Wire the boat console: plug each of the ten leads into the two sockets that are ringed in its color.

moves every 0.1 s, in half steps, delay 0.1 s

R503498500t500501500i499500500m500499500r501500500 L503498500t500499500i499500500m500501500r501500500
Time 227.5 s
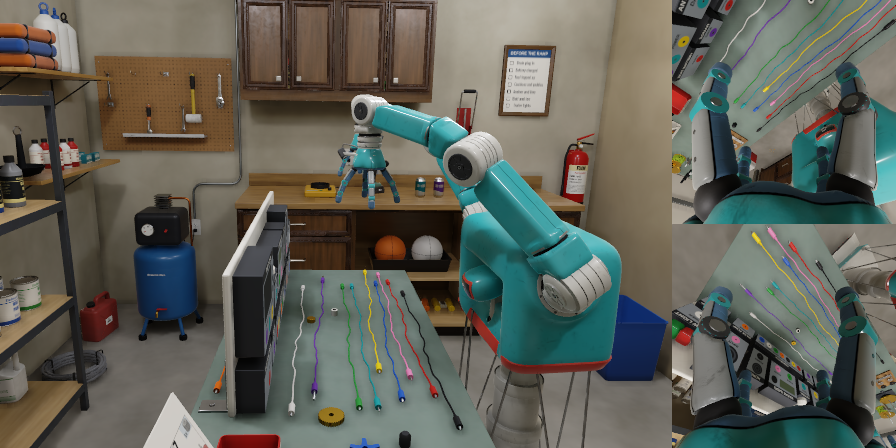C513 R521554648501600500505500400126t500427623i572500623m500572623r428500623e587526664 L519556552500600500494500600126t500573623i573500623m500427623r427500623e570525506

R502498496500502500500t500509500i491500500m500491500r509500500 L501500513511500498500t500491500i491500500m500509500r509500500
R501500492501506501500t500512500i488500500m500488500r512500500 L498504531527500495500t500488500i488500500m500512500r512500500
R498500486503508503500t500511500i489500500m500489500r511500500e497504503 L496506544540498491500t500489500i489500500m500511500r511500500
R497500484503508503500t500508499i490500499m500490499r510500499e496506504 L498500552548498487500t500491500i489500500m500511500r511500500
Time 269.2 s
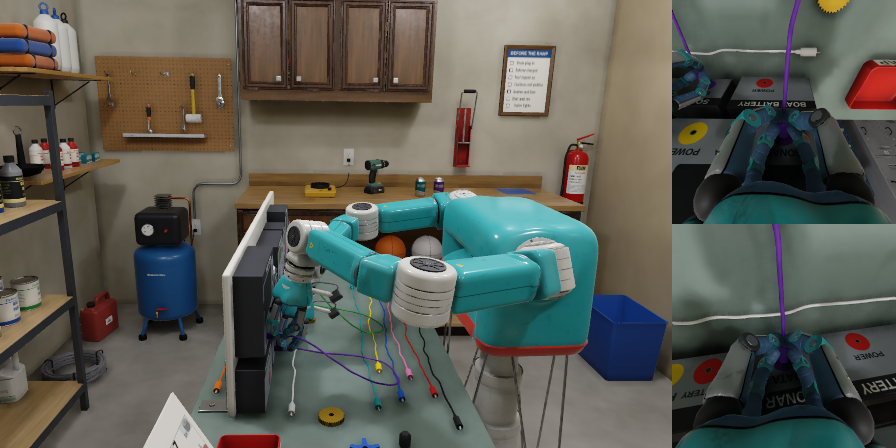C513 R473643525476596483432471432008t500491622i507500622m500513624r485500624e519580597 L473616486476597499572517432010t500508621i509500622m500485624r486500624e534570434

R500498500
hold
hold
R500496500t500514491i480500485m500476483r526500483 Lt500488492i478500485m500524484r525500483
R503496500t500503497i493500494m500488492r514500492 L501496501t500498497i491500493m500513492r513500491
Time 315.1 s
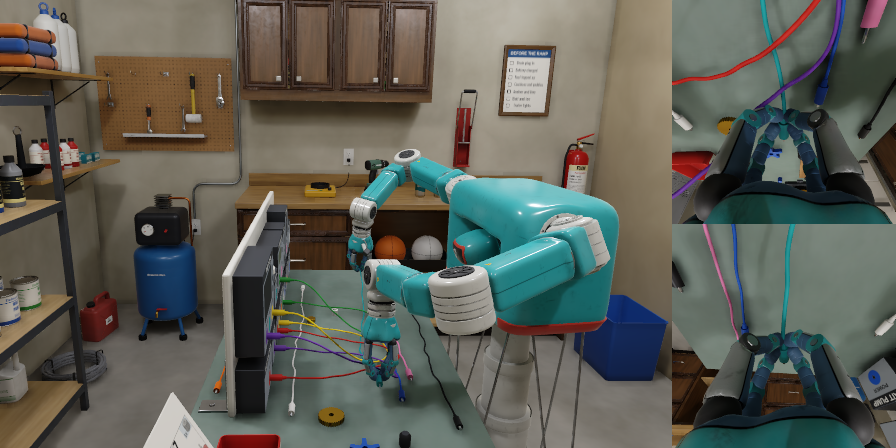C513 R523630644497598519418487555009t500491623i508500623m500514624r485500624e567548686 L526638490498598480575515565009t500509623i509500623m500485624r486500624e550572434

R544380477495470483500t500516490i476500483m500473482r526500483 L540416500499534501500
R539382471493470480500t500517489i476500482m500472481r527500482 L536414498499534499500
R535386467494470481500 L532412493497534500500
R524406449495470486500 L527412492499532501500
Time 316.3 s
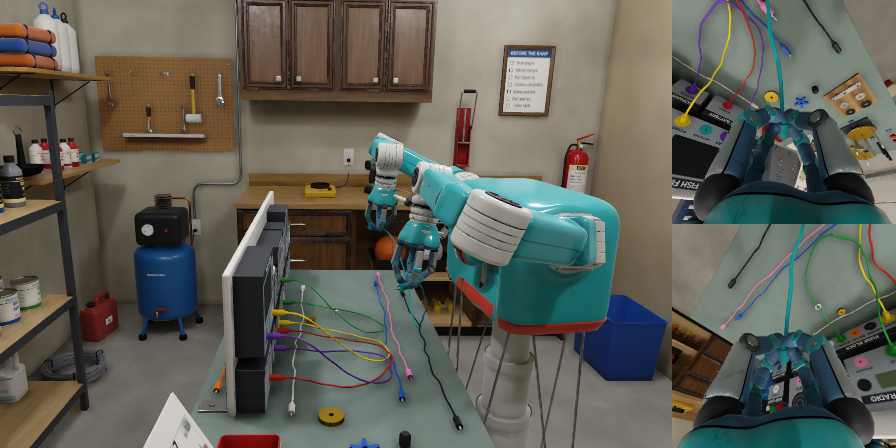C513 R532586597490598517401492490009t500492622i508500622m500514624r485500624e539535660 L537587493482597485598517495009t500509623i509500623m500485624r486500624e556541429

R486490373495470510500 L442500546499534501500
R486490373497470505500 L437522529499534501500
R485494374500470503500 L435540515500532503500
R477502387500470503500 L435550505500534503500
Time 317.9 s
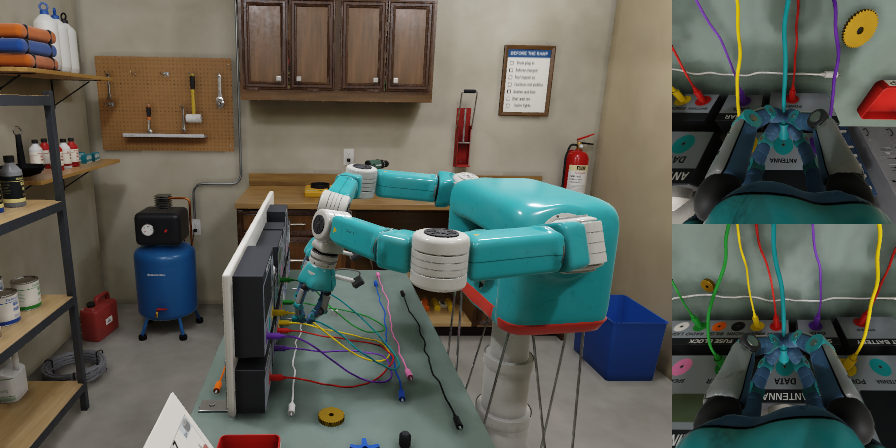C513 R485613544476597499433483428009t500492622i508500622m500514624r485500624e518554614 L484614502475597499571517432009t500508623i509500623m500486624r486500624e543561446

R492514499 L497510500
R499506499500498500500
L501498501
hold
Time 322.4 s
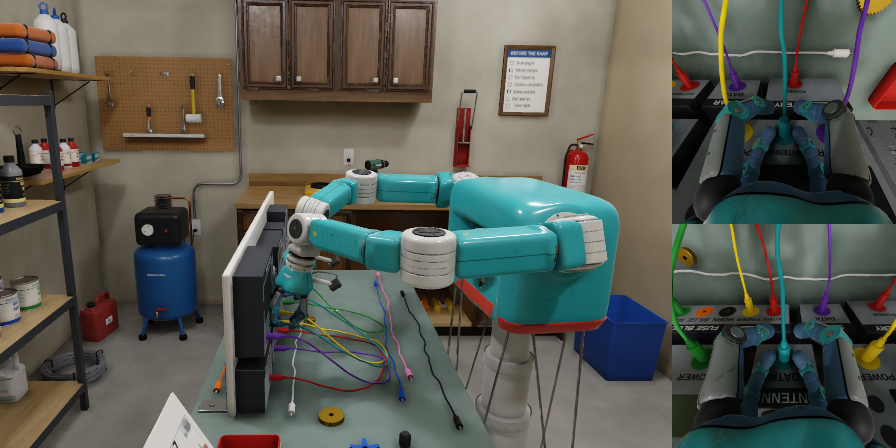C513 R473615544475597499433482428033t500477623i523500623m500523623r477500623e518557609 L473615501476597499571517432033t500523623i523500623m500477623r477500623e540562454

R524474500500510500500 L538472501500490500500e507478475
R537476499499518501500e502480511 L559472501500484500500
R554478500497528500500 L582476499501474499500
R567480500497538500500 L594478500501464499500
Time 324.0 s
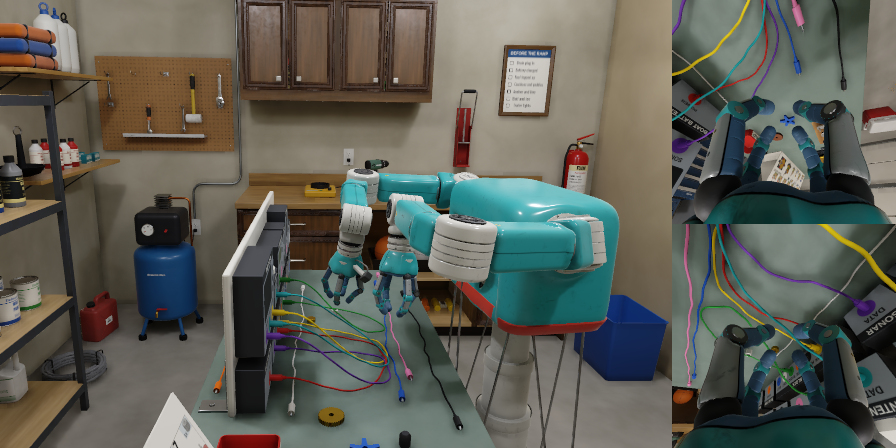C513 R504617541486598516405482527031t500478623i523500623m500522623r478500623e519556603 L533606496493598481590515541031t500522623i523500623m500477623r477500623e549551435

R506500498 L513496499
R503498500500502500500 L504496502500498500500
hold
R501498501
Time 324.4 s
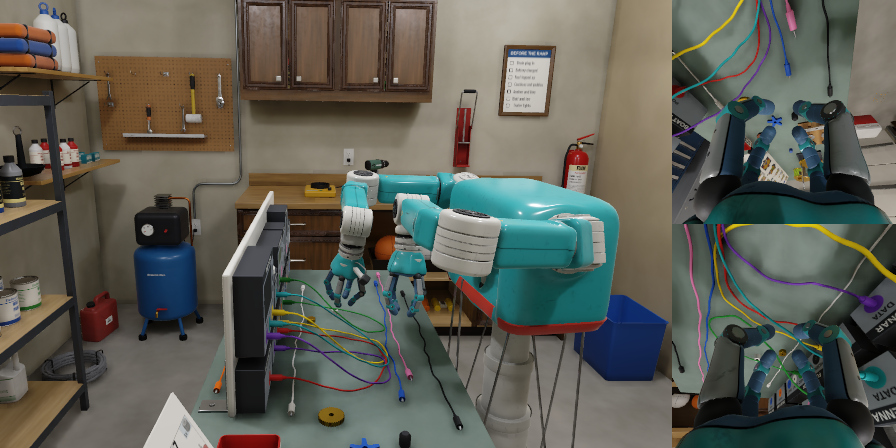C513 R505618540487598516408482534031t500478623i523500623m500522623r478500623e519557603 L537605496495598481586514549031t500522623i523500623m500477623r477500623e550549435

L501498499
hold
B498500497
B493500490
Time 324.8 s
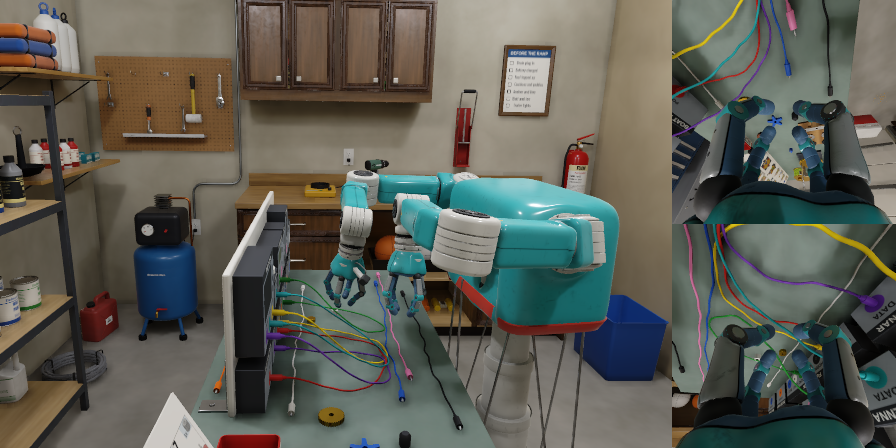C513 R505619540487598516408483534031t500478623i523500623m500522623r478500623e519557603 L537605495495598480586514548031t500522623i523500623m500477623r477500623e550549435

B486500477
B478500465
L505496503 B471500454
R504496502 B464499442
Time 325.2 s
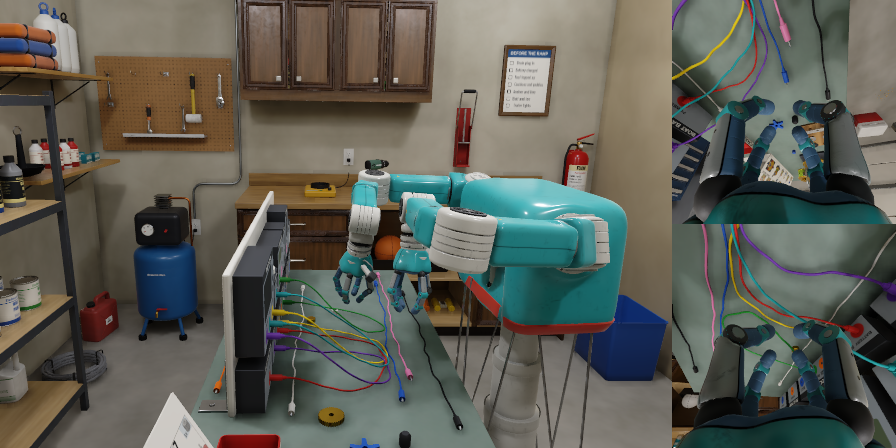C513 R513619548489598517410483540031t500478623i523500623m500522623r478500623e528557608 L541605501494598481589514542031t500522623i523500623m500477623r477500623e550549438

B460498432
L501498501 B456498420
R501498501 B452497408
B451497401
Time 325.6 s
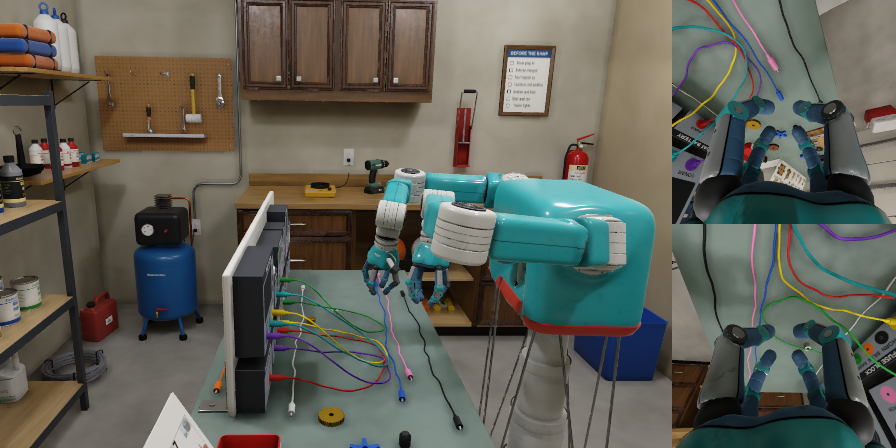C513 R533618563491598519417482554031t500478623i523500623m500522623r478500623e555557620 L553605512490598482595514528031t500522623i523500623m500477623r477500623e552549448

R501498501 B450496397
B451494398
L500498500 B453493401
B456491404
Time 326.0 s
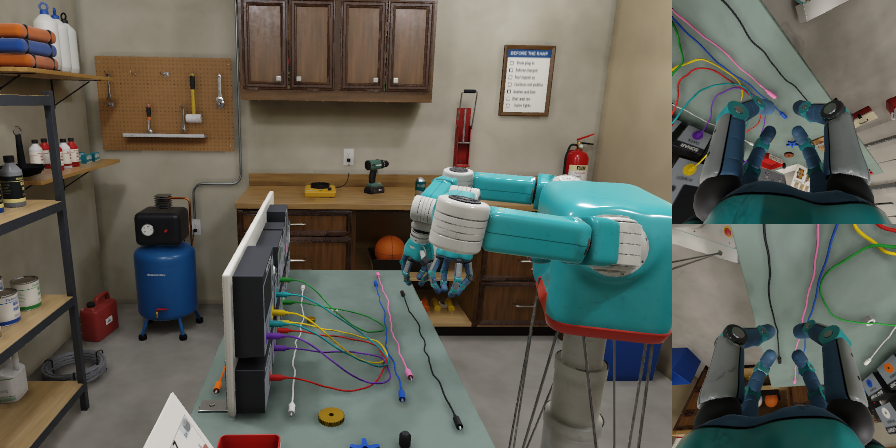C513 R561618580496598520431482571031t500478623i523500623m500522623r478500623e594557630 L569605526487598485599514506031t500522623i523500623m500477623r477500623e554549464

B462489412
B467488418
B474486428
L499498499 B481485438
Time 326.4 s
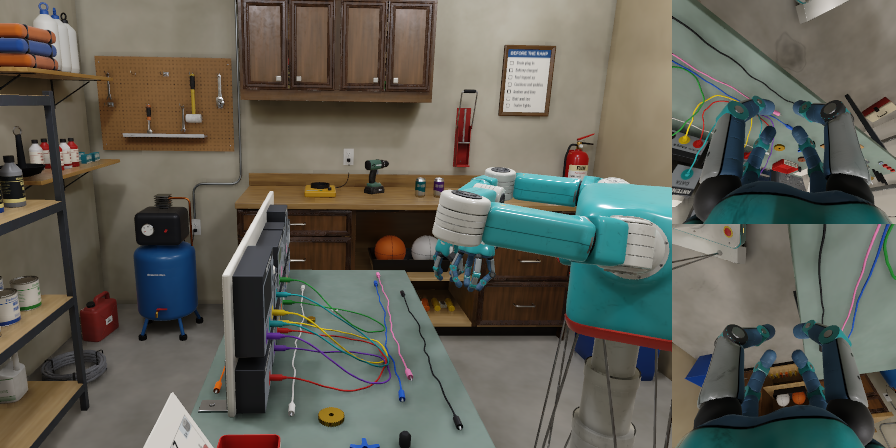C513 R584618589499598520444482581031t500478623i523500623m500522623r478500623e627557633 L583605535484598487598515490031t500522623i523500623m500477623r477500623e558549476

B488484449
R497498500 B496483460
B505482469
R497500503 B514481475
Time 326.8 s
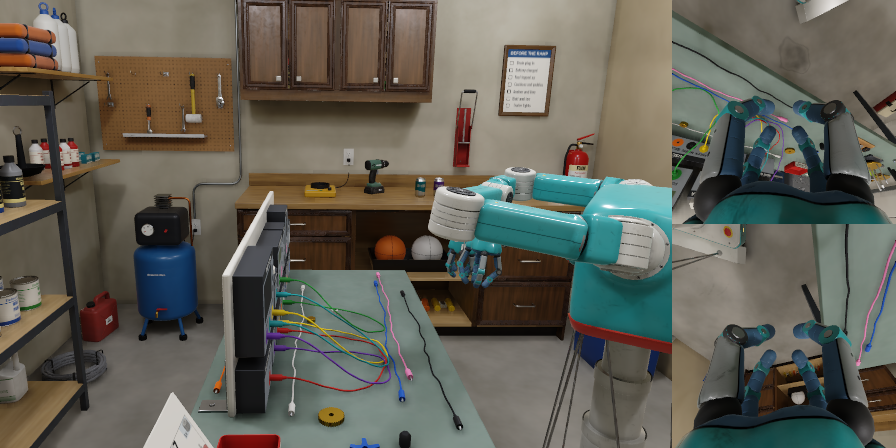C513 R594618596501598521453482587031t500478623i523500623m500522623r478500623e643557634 L587605542483598489597515479031t500522623i523500623m500477623r477500623e558549485

L497500503 B522481483
R496500498 B530481480
B538480469
B544479459
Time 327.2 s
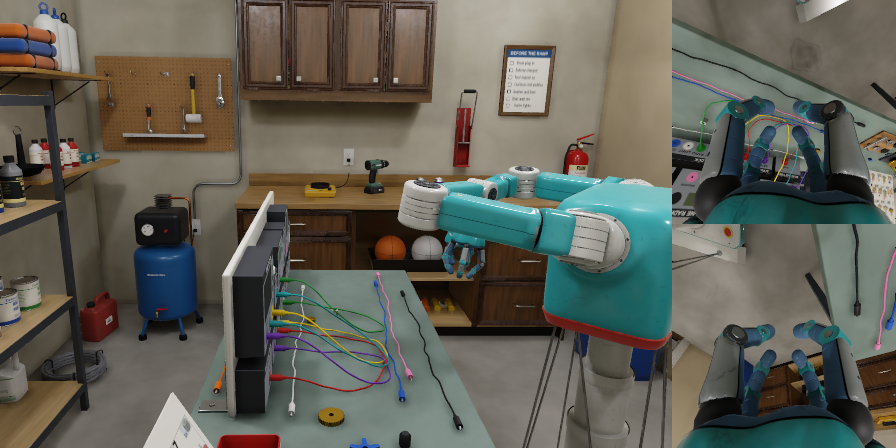C513 R594618613504598520465482592031t500478623i523500623m500522623r478500623e650557643 L581605560482598492593515467031t500522623i523500623m500477623r477500623e545549507

B548478452
B551477448
R501498499 B552475448
B551473450
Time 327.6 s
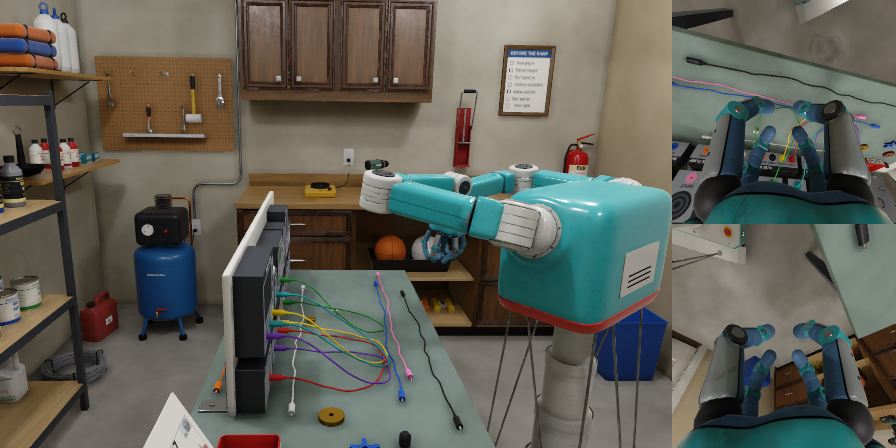C513 R596618642508598519485482597031t500478623i523500623m500522623r478500623e656557659 L572605593480598495584514448031t500522623i523500623m500477623r477500623e527549547

R501498501 B548472454
B543470462
B537468472
B529467482
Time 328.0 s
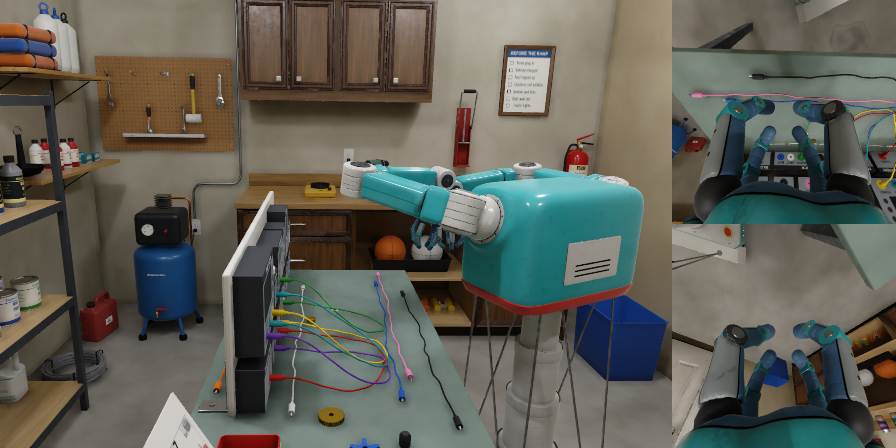C513 R602619669512598517505483598031t500478623i523500623m500522623r478500623e666557674 L569605626480598499572514432031t500522623i523500623m500477623r477500623e515549591

B521465492
R502494493 B512464506
B504463519
L501496492 B501463529
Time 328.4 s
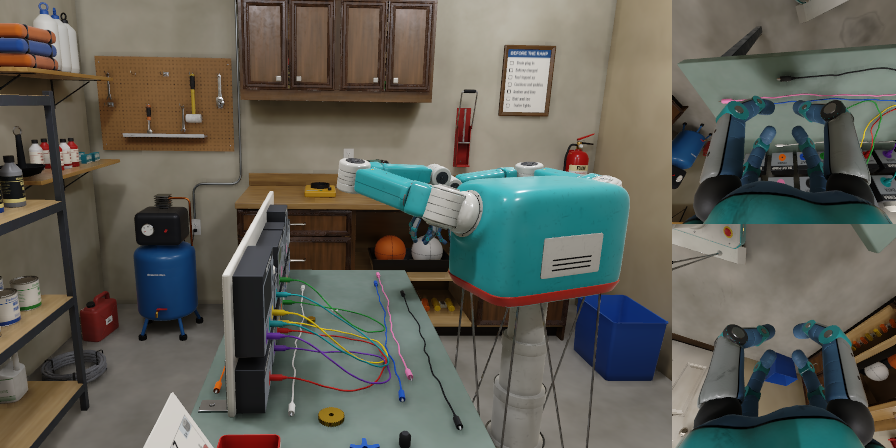C513 R606619680513598516512483598031t500478623i523500623m500522623r478500623e670557681 L569606640480598500567514427031t500522623i523500623m500477623r477500623e513549613

R498496494 L499496493 B502464527
B505465535
B508465553
R499498499 L497498497 B510466569
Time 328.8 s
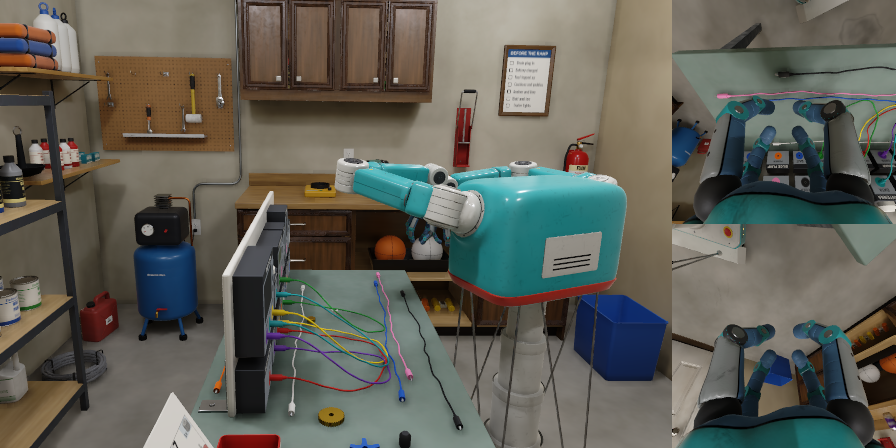C513 R600619681512598516508483598031t500478623i523500623m500522623r478500623e665557684 L566605639480598500570514430031t500522623i523500623m500477623r477500623e511549610

B512469579
R499496496 L500498497500498500500 B514471585
R499500501500498500500 B516474593
L497498500 B519476601
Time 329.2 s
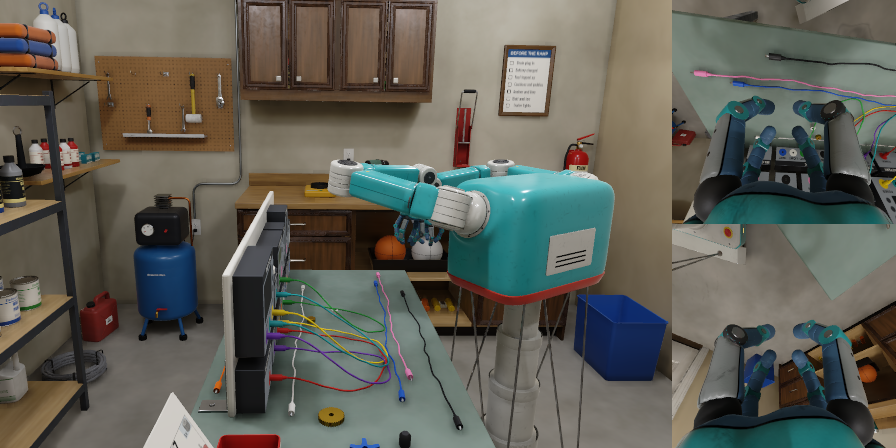C513 R583618680509598518492482598031t500478623i523500623m500522623r478500623e648557693 L555605633480598496581514443031t500522623i523500623m500477623r477500623e506549598

R499498499 B521480603
B522483604
B523487607
R499498499 B524490609
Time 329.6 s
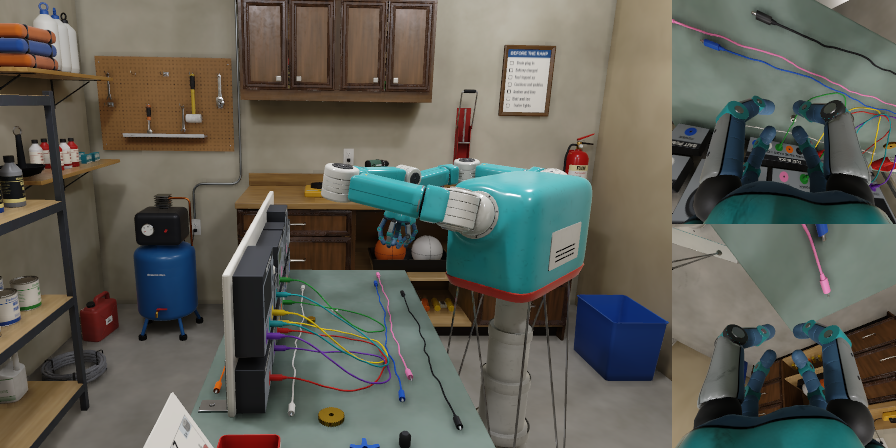C513 R558618674505598520469482593031t500478623i523500623m500522623r478500623e620557702 L542605622481598492592514462031t500522623i523500623m500477623r477500623e502549577

B524494606
B524497604
B524501595
B523504584
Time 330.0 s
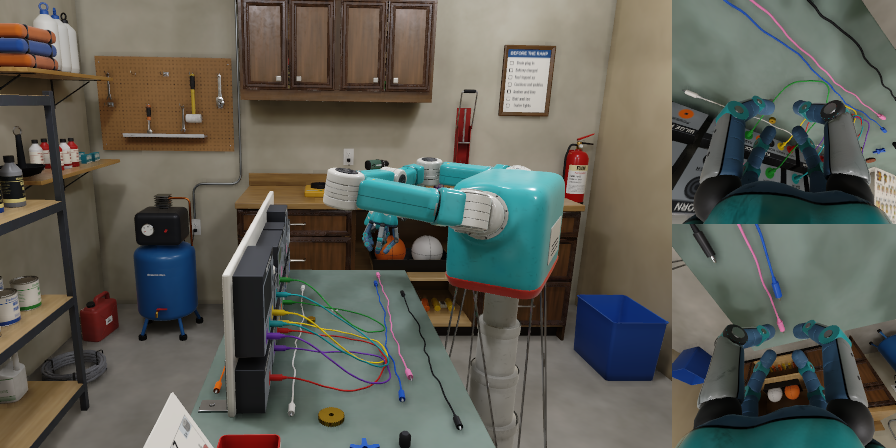C513 R533618661499598521446482582031t500478623i523500623m500522623r478500623e586557703 L531605606484598487598514488031t500522623i523500623m500477623r477500623e504549553

B522506571
B521509555
B518512539
R500498503 B515514525
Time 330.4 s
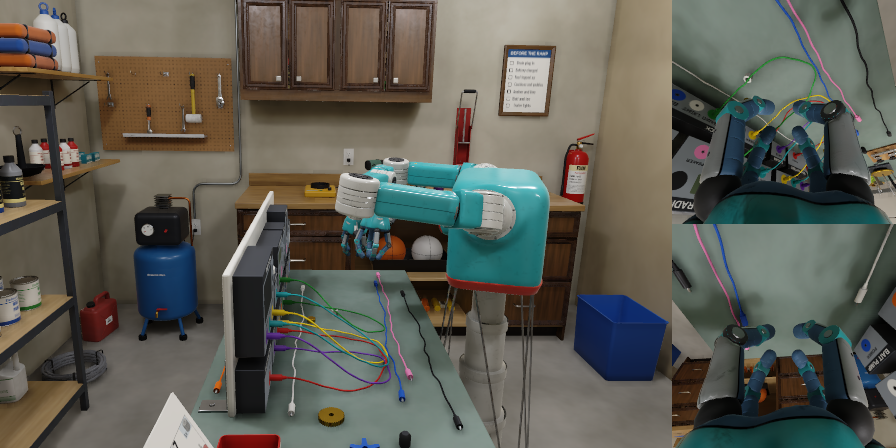C513 R514618644495598520428482567031t500478623i523500623m500522623r478500623e554557697 L525605590488598484598514511031t500522623i523500623m500477623r477500623e512549531

R501496501500502500500 L501498501 B512516512
R503496503 L501498501500502500500 B508517501
B503518492
R506496500
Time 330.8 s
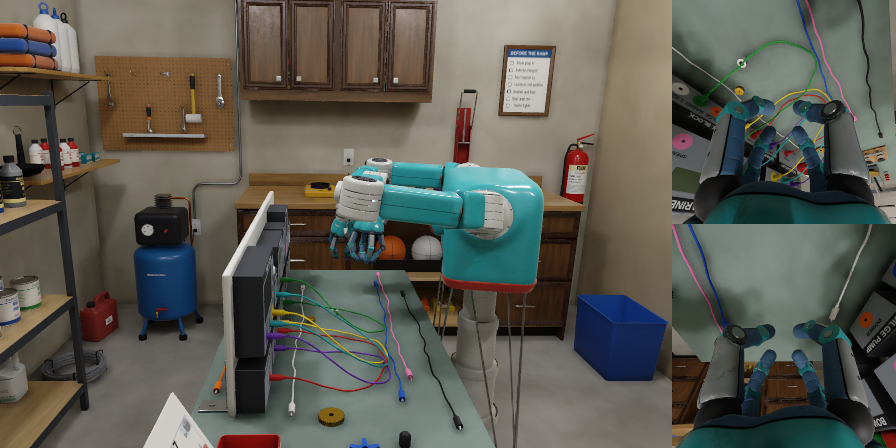C513 R506619638494598520424483562031t500478623i523500623m500522623r478500623e539557693 L521606585489598483597514518031t500522623i523500623m500477623r477500623e514549523

hold
hold
hold
hold
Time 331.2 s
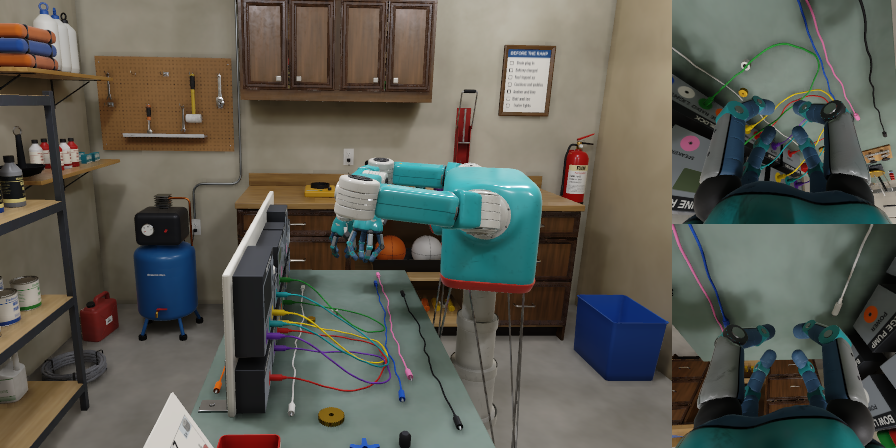C513 R507618640494598520425482564031t500478623i523500623m500522623r478500623e541557694 L520605587489598483598514516031t500522623i523500623m500477623r477500623e512549525

R503500500e500512500 L503500500 B500500500
R503512500e500546503 L501512499e499526501
R499532501e500578503 L497532500e497552500
R503542497e499594499 L506540498e494564500
